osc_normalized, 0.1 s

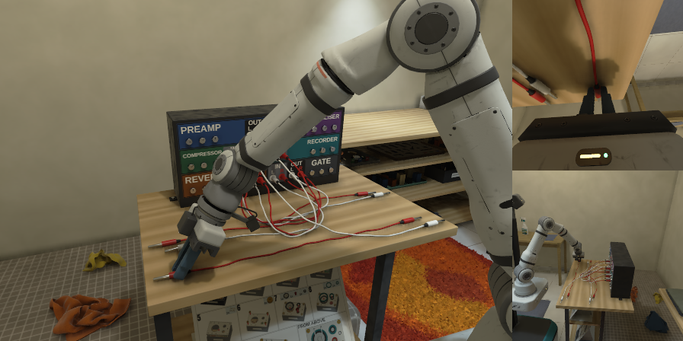R 398 479 16, -3 53 -85, -100 -7 0, 11. Base. Camera -156 487 422, 90 -27 -35, -29 -96 -1

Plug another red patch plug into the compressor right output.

[-0.001, -0.005, 0.044, 0.000, 0.000, 0.000, 1.00, 0.000, 0.000, 0.000]
